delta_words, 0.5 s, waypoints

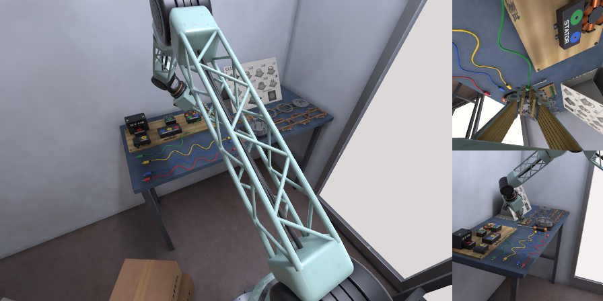R -79 631 953, 61 77 21, 4 -29 96, 10. Base. Camera 744, 0 68 73, 100 0 0

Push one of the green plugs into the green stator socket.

R left 60 up 39 away 38 tipaway 9 cw 20 tipleft 28 close 10
